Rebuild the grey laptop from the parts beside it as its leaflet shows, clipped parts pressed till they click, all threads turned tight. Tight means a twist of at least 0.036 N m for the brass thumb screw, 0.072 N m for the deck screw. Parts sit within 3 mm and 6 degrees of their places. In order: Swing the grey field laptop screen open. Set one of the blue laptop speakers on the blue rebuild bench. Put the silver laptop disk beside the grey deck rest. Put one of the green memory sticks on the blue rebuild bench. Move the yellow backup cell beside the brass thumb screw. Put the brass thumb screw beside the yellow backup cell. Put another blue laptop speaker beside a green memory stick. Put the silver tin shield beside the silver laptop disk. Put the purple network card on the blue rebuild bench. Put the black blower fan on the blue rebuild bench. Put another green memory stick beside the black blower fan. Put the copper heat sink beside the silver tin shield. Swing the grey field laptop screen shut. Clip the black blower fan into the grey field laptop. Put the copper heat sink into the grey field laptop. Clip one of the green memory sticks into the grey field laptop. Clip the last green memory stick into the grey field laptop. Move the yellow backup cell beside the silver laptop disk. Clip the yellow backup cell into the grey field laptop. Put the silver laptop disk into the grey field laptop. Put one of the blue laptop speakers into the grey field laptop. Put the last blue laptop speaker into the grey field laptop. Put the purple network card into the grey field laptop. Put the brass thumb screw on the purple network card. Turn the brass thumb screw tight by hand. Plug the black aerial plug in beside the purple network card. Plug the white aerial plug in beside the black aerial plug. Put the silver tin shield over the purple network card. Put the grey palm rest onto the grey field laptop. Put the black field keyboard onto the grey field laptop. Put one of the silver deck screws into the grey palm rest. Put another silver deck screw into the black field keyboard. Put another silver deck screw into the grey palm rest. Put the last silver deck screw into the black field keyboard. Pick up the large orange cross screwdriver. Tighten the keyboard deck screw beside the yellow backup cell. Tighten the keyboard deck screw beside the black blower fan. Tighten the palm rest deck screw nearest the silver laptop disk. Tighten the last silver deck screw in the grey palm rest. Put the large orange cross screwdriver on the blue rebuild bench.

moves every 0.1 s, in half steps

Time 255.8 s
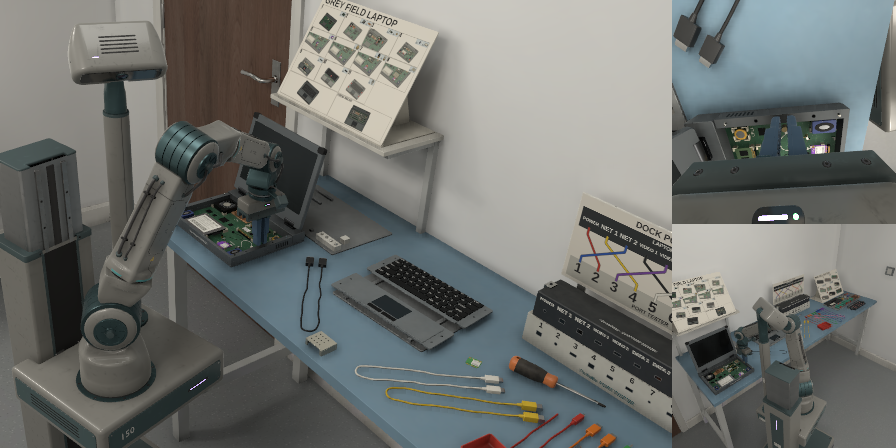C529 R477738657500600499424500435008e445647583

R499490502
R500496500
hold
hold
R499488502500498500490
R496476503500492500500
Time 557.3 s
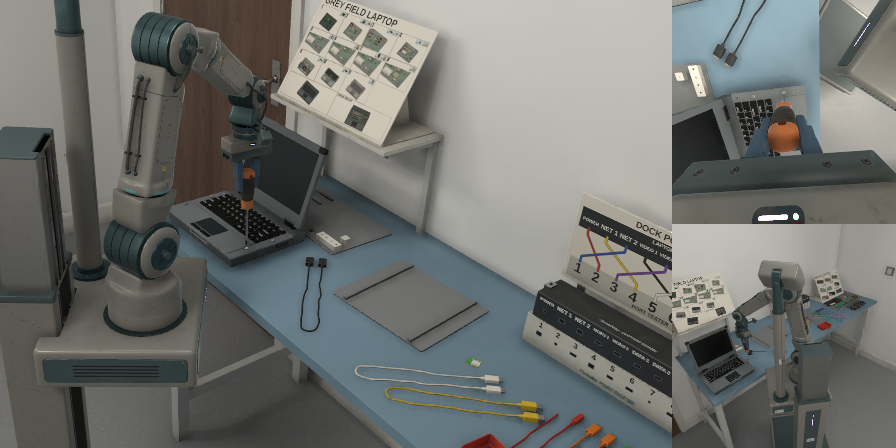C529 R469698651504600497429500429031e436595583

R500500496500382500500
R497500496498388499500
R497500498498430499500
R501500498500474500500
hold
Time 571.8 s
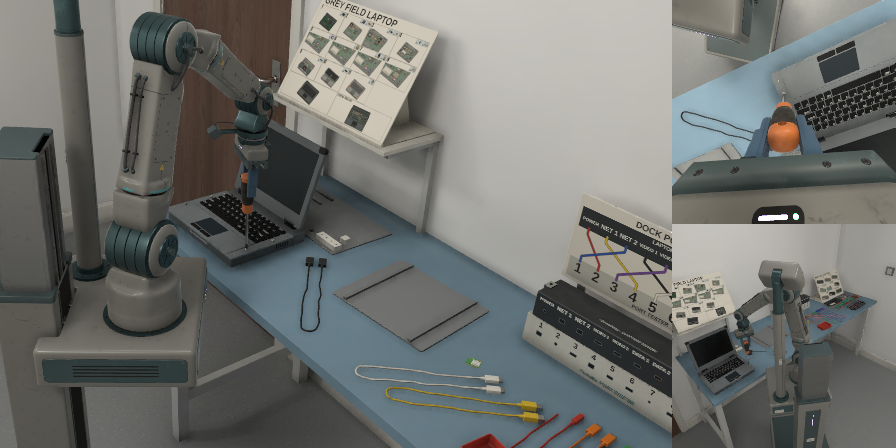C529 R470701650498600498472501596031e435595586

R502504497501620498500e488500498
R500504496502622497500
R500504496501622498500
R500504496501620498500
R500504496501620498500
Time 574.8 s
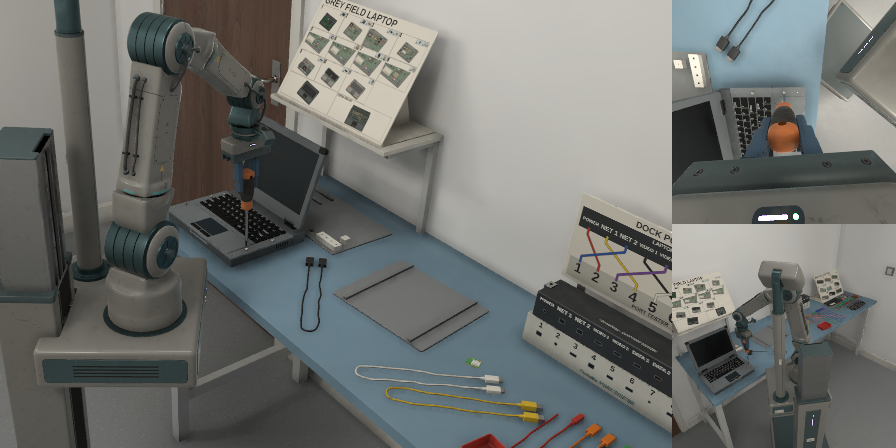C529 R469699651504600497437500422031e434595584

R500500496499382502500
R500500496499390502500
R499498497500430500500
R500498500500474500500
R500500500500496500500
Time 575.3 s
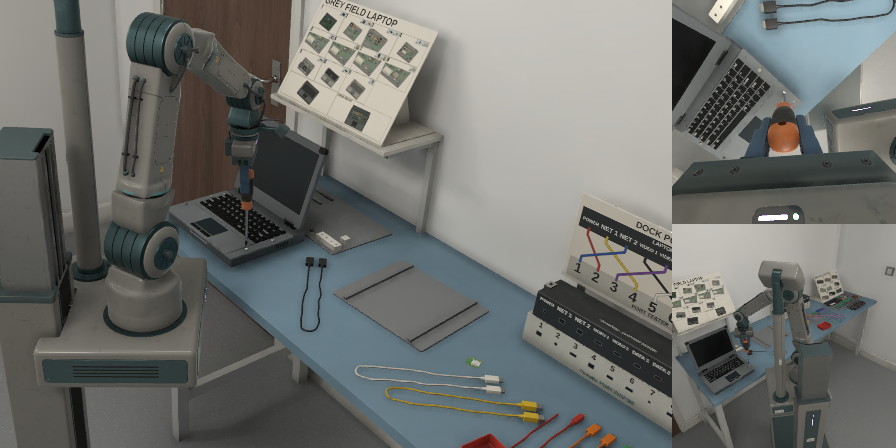C529 R469699650504600499496499400031e434595582

hold
hold
R500506500
R503512499
R503514499
R500512500500508500500
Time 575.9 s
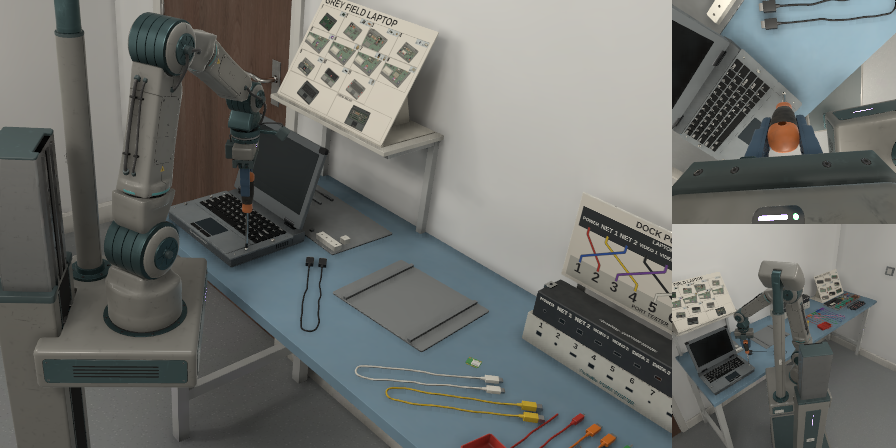C529 R469701650504600499496499400031e435595583

R501508503500548500500
R503506504500592500500
R500506504501614498500e496502516
R503506504501620498500
R503506502503620499500
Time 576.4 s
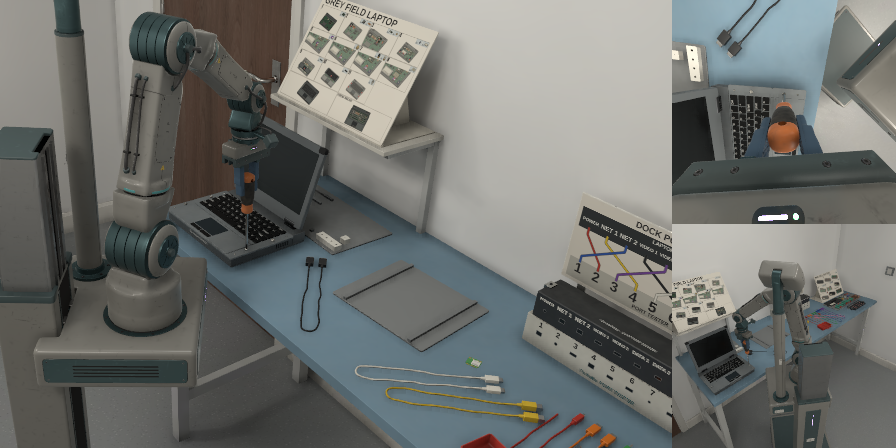C529 R469701651504600496427500431031e435596586

R505506503503620499500
R506506501503620499500
R503506502502620497500
R504506500502620497500
R504506500502620497500
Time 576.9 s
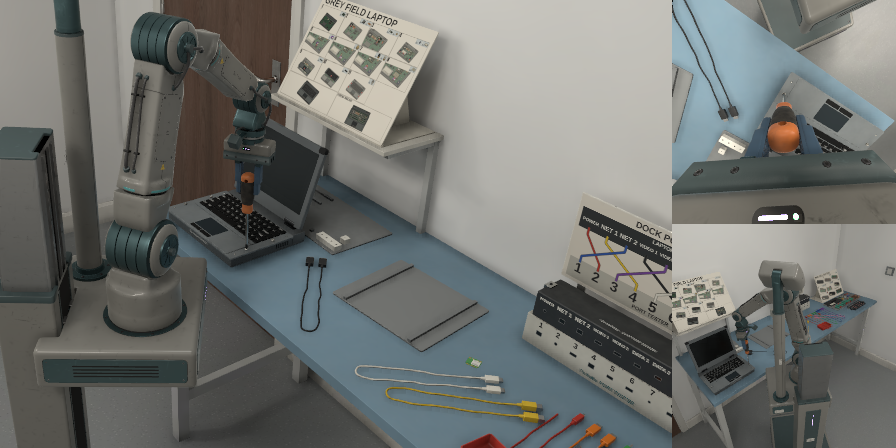C529 R470701651500600495406502533031e435596588

R506506497504620497500
R505506498502620497500
R504506497502622497500
R503506495502622497500e489498499
R503506495502620497500
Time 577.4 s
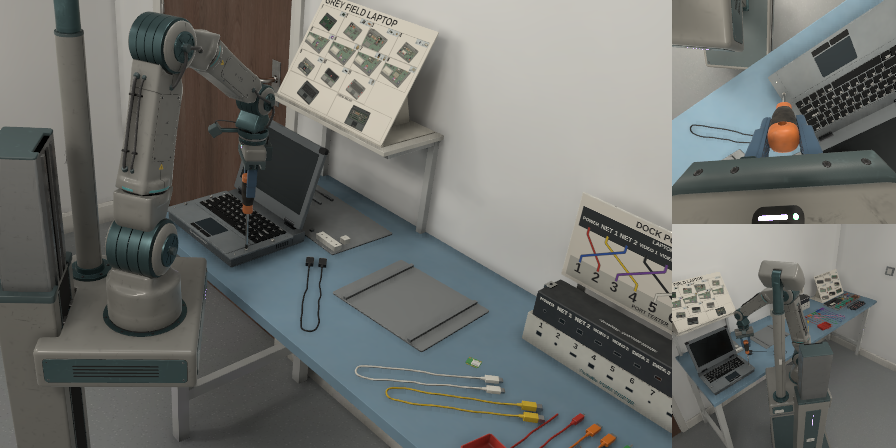C529 R470701650497600499487501599031e434596587

R504506497499620497500
R502506497499620497500
R502506497499620497500
R497506496500620496500
R499506497499620497500
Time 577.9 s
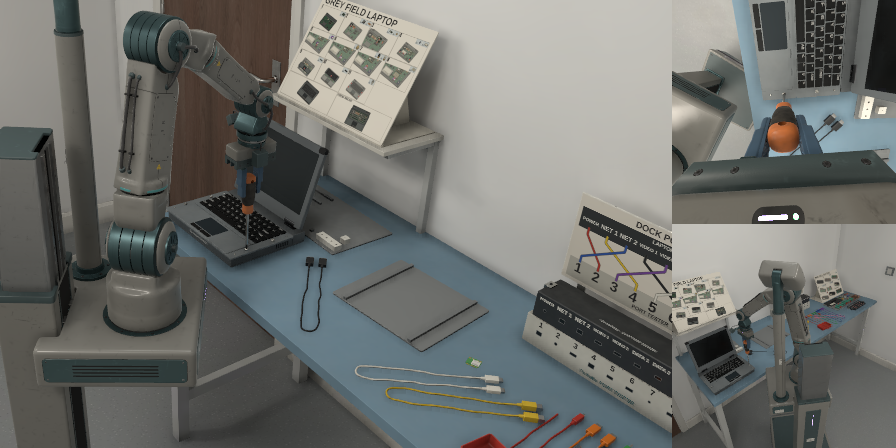C529 R470701650499600502582500557031e432595585

R497506496499620497500
R497504498499614497500
R497498498499572497500
R500492500498520499500
R505486496500456500500
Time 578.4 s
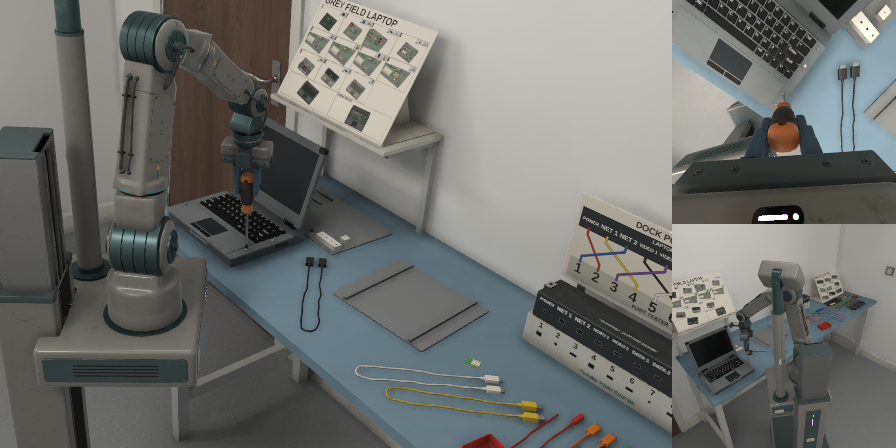C529 R469701649502600502599498487031e431595584

R503486499498408499500
R503492502497386501500
R505498503499384502500
R505500503499384502500
R500500500500382500500
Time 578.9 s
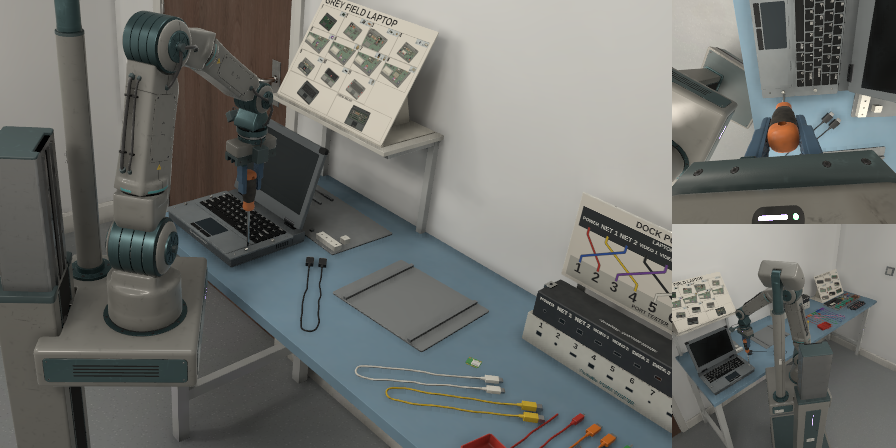C529 R471699650499600501567500574031e432595584

R502500501500382500500e499504511
R503500504499382502500
R501498507497382501500
R500498504498382499500
R497500501500380500500
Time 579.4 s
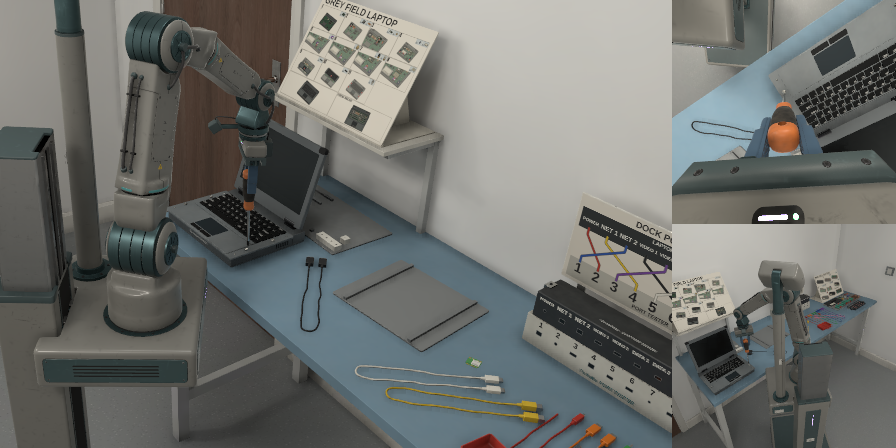C529 R471699651499600498465502594031e433595586

R498500503499382502500
R499500502499382502500
R496500500500382500500
R496500500500382500500
R495500502498382499500
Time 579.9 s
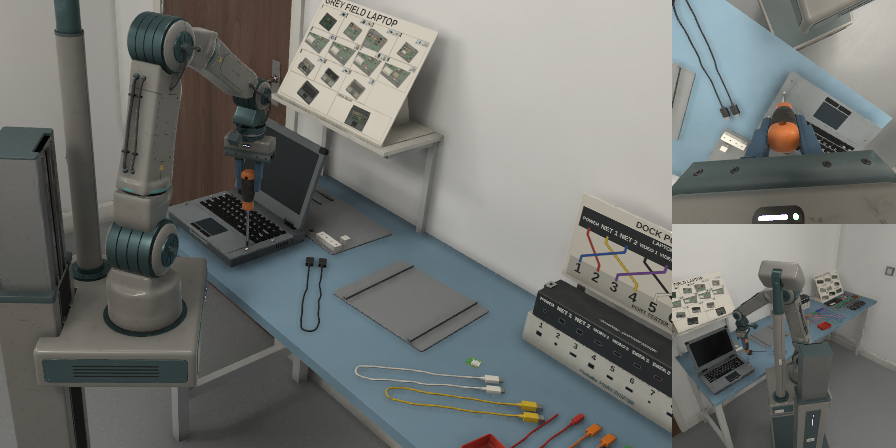C529 R470699651501600496401502512031e434595586

R495500502498382499500
R496498495500382500500
R497498496499382502500
R497500501497382501500
R497500498498382499500
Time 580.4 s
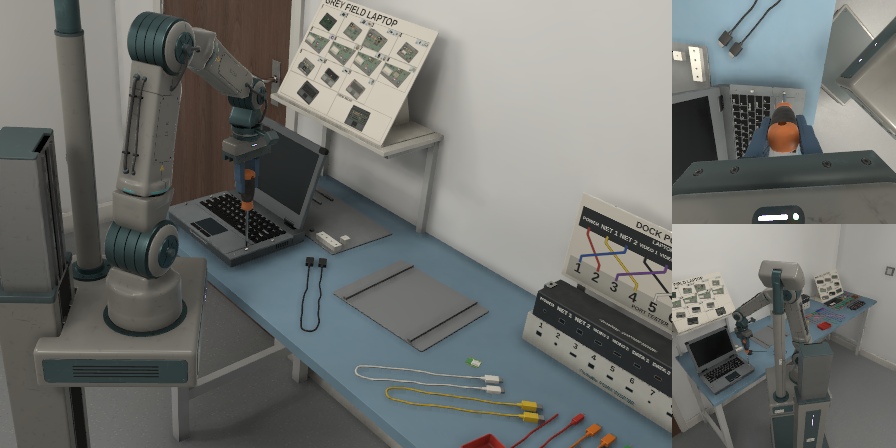C529 R469699651504600497444500417031e434595584

R498498495500390500500
R500498496500430500500
R500500500500474500500
hold
hold
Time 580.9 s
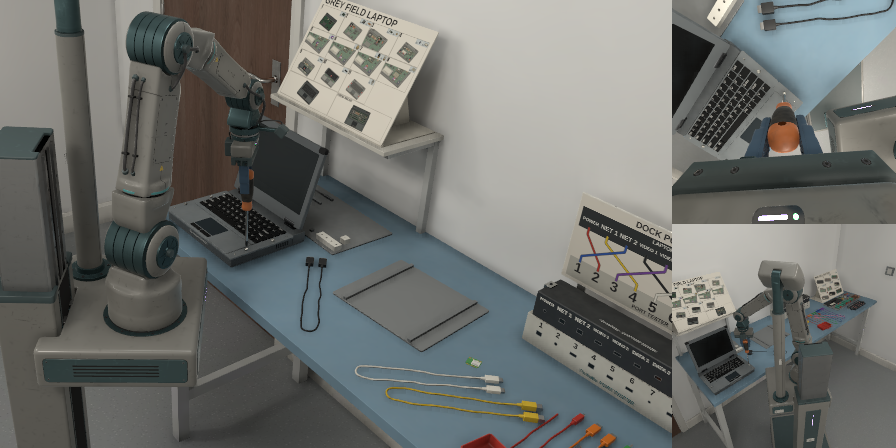C529 R469699651505600499493499400031e434595583

hold
hold
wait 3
R501504498
R501510498
R501514498
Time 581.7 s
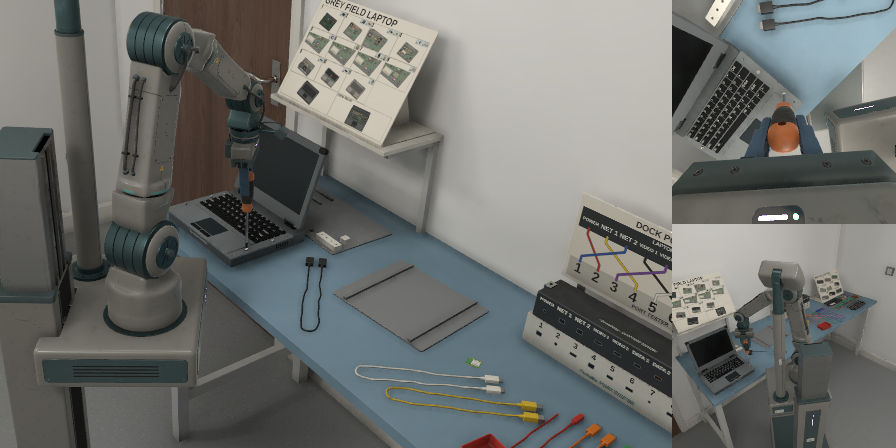C529 R469700650505600499493499400031e434595583

R502512501500506500500
R501508503500544500500
R503504504500584500500
R504504505500604500500e497504514
R503504502503610499500
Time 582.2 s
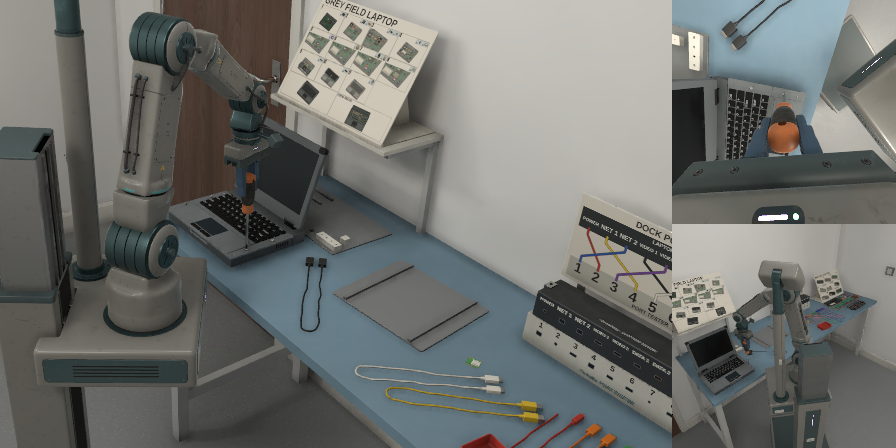C529 R469701651503600496437499422031e435596586

R501504503502610497500
R504504505501610498500
R506504501503610499500
R504504500504610497500
R506504501502612497500
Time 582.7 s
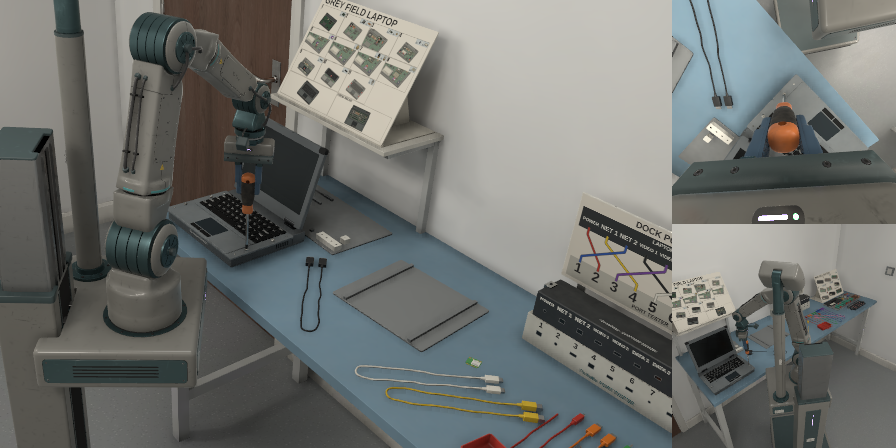C529 R470701651501600496401501511031e434596587

R508504502501606498500
R508504502501584498500
R504504500502562497500
R501504498503550495500
R502504497503546495500e489498499
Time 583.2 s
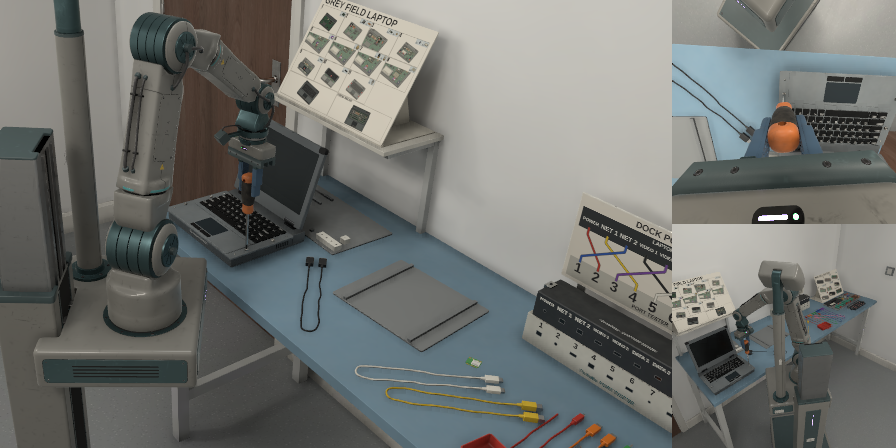C529 R470701651498600496428501569031e434596588

R505504498502546497500
R505504503499546497500
R505504503499536497500
R504504497502524497500
R505504498502518497500
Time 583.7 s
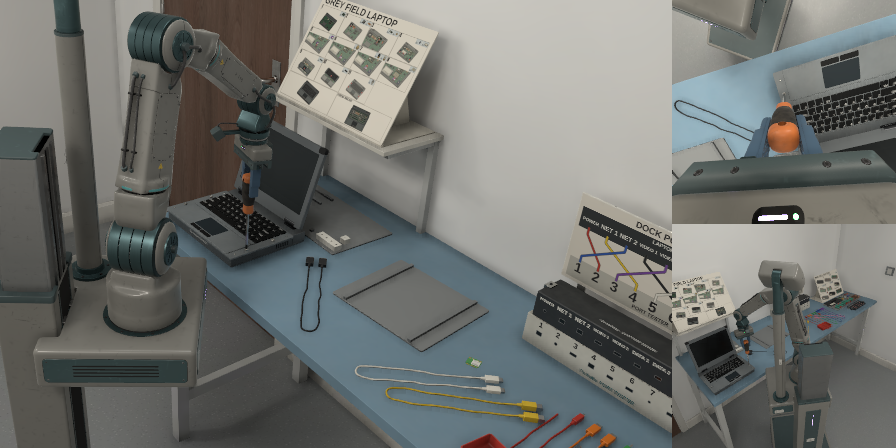C529 R471701650497600497453501588031e433596589

R504504497502516497500
R502504501500516496500
R500500500500496500500
R502500501
hold
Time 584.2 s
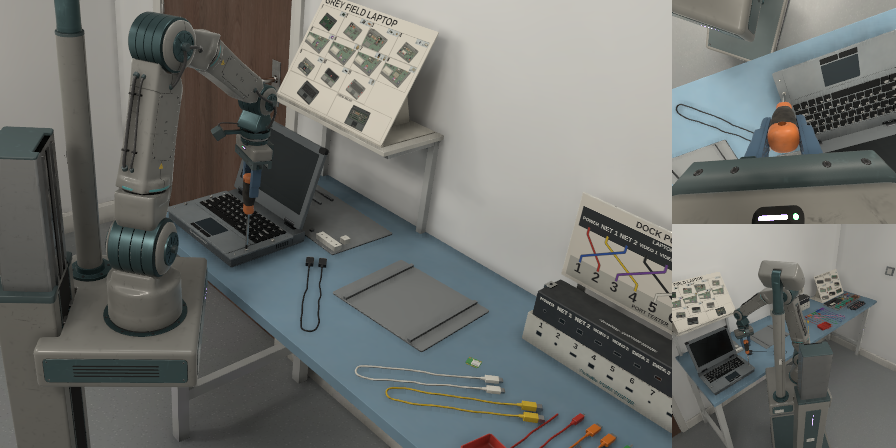C529 R471701651496600497455501589031e433596588

hold
hold
R500494500
R503488499
R513482489500504500500
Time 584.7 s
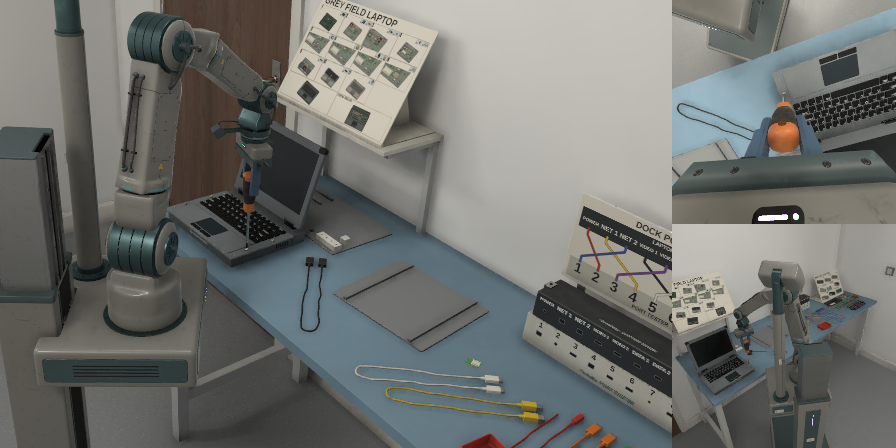C529 R471700650497600497455501589031e433596588

R526478474500510500500
R546480450501522498500
R568486428501532498500
R585494415500538500500
R593498408500540500500
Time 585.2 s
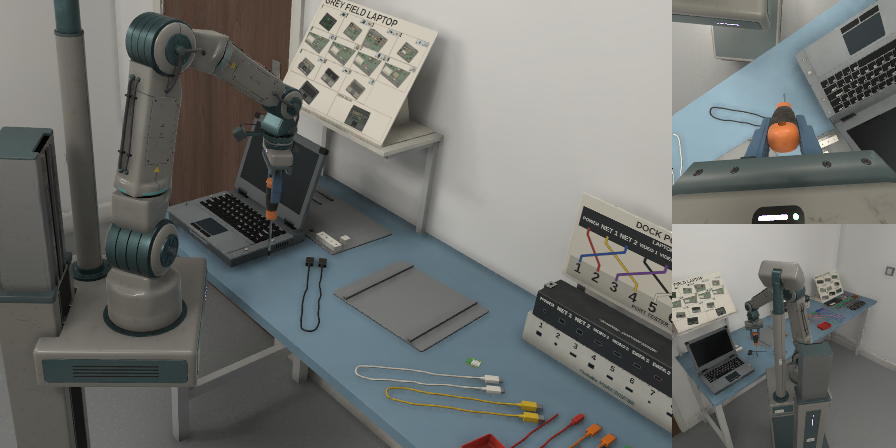C529 R488696634496600499479500598031e435594581

R591500407499542497500
R592500405499542497500
R592500405499542497500
R594500406499542497500
R593498408499542497500
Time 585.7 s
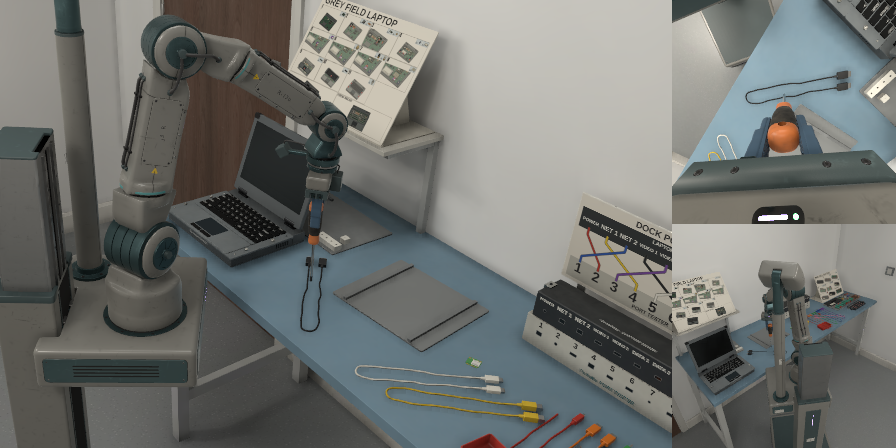C529 R512696608498600500518501598031e440595580

R591500407499542497500
R592500405499542497500e551516531
R592500405499542497500e561522534
R596500407498540499500
R597500405498540499500
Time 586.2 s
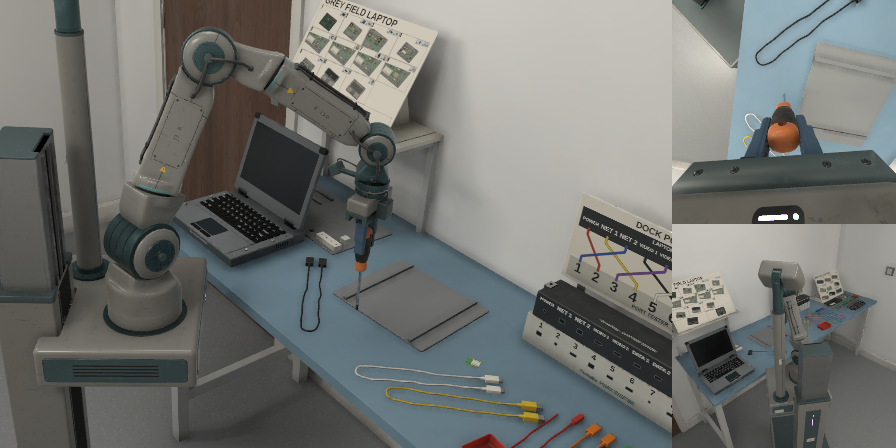C529 R537696583499600500554501584031e455600587

R592500405499542497500
R589502408499542497500
R578510418499536497500
R565522433499528497500
R540538458499518497500
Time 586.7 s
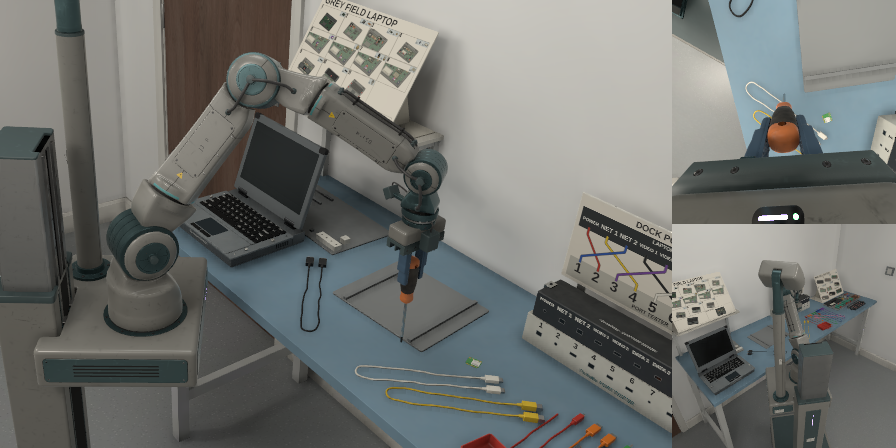C529 R557699562500600499578500563031e476610588

R523548479500510500500
R508544493500504500500
R501530498
R496514503
hold
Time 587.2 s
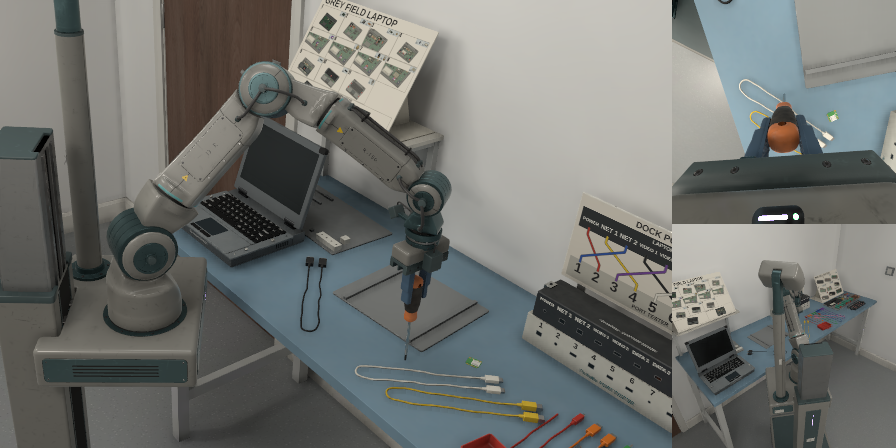C529 R559708560500600499580500560031e482615588

hold
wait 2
R498504499
R498508499
R498510499
R498510499
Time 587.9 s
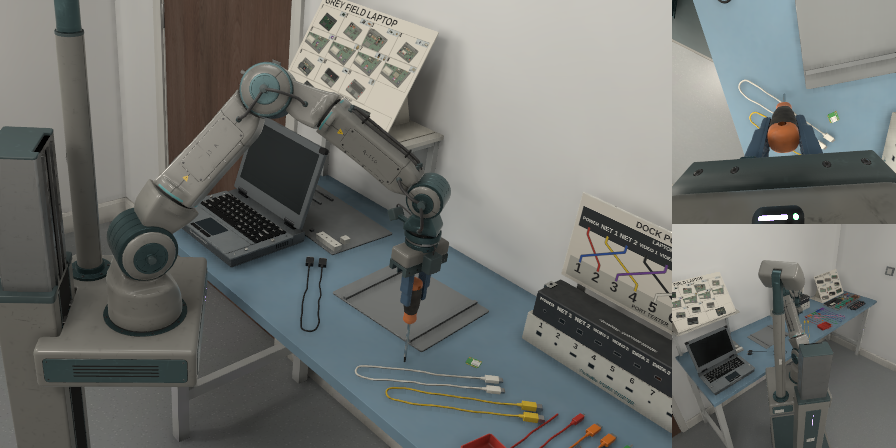C529 R559709560500600499580500561031e483615588

R499510497
R500500500
hold
hold
hold
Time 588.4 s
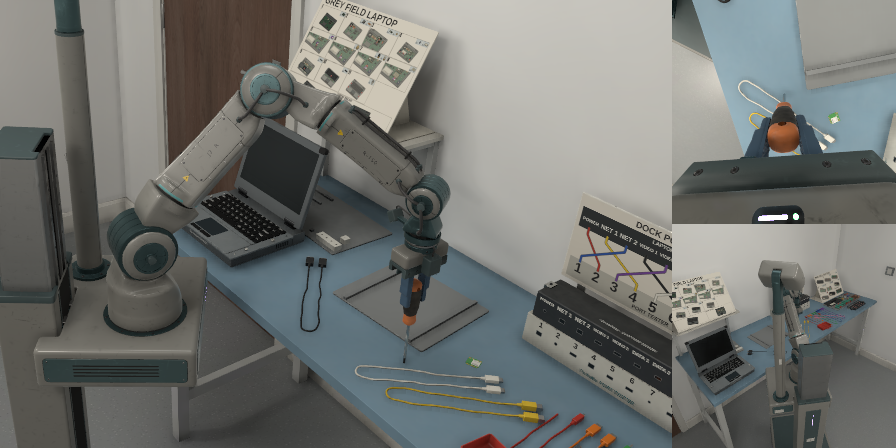C529 R558710560500600499580500560031e483615588

hold
hold
R501500498500500500506
hold
R500500500
R494500506
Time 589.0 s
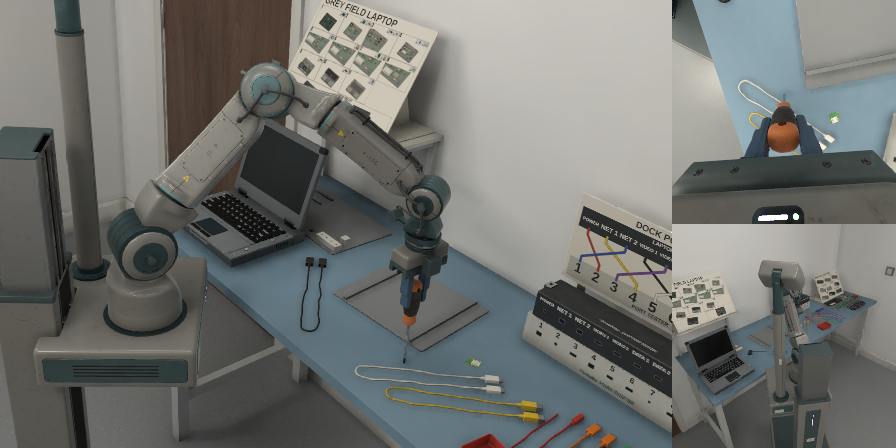C529 R559710560500600499580500560031e483615588

R489502515
R479504529498500499500
R467510543497500498500
R457520556495500497500
R453530563493500496500
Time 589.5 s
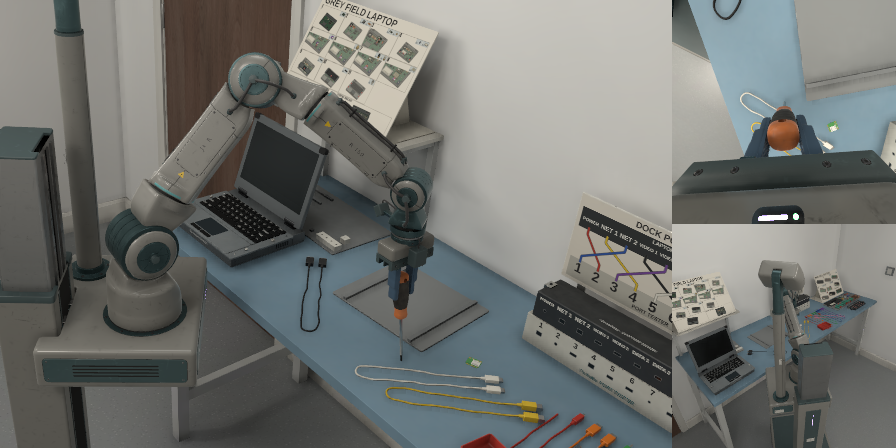C529 R552711568503600496580500560031e476611592

R454544561490500494500
R451554558485500489500
R455560555480500486500
R459562548477500485500
R468568541475500484500
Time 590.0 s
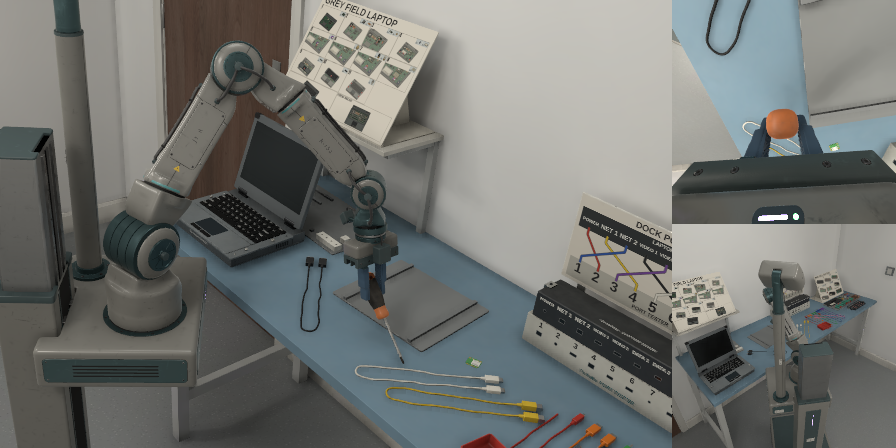C529 R541724583515597480579500561032e465612607

R471570534474502481506
R478568527472500480500
R482562520474500481500
R489550512479500484500
R493540508483500486500
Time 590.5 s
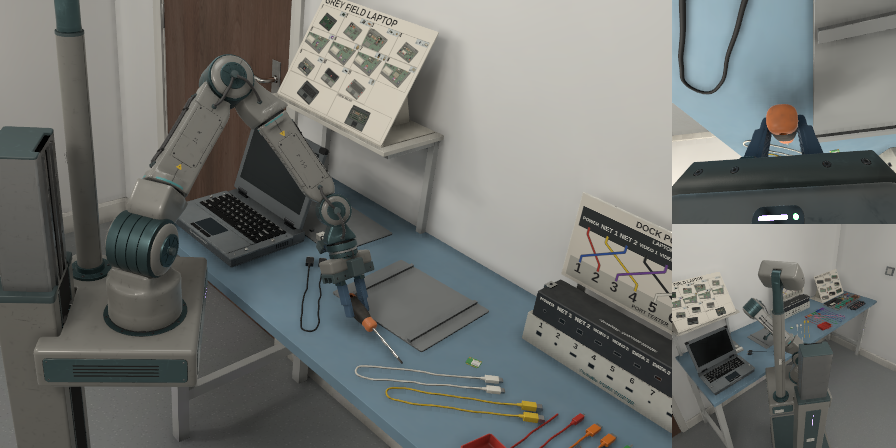C529 R536741590531586458580500560032e457629634

R495532504485500489500
R496526503489500491500
R499518502494500494500
R499512502497500498500
hold
